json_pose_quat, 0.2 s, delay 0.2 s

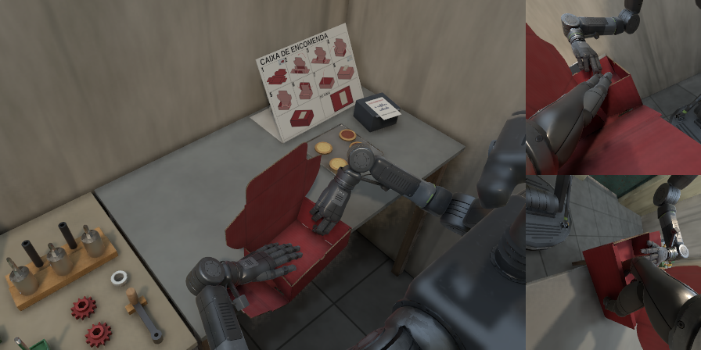R 449 -109 878, 41 16 -90, -54 83 -10, 34, tips 15 24 123, 23 77 125, 6 69 124, -10 41 62, -22 40 56. L 390 109 848, -19 -35 -92, -5 94 -35, 28, tips 52 -105 74, 27 -143 96, 4 -153 102, -17 -145 97, -40 -123 85. Base. Camera -52 499 1838, 55 -44 -71, -62 -78 0
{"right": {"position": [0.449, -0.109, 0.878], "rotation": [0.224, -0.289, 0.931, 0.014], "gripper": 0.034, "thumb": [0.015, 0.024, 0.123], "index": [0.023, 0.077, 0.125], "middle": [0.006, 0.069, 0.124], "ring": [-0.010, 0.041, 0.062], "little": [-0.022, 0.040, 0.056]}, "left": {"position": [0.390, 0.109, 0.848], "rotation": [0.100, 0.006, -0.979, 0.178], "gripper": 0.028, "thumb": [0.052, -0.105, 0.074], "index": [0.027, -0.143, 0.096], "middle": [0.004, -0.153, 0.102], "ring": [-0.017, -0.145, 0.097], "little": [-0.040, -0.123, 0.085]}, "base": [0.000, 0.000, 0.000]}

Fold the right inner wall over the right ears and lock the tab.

{"right": {"position": [0.449, -0.108, 0.878], "rotation": [0.223, -0.289, 0.931, 0.015], "gripper": 0.009, "thumb": [0.015, 0.042, 0.119], "index": [0.023, 0.067, 0.124], "middle": [0.006, 0.061, 0.122], "ring": [-0.010, 0.042, 0.060], "little": [-0.022, 0.040, 0.054]}, "left": {"position": [0.387, 0.109, 0.841], "rotation": [0.110, 0.008, -0.978, 0.176], "thumb": [0.051, -0.104, 0.075], "index": [0.027, -0.144, 0.096], "middle": [0.004, -0.154, 0.102], "ring": [-0.017, -0.145, 0.098]}}
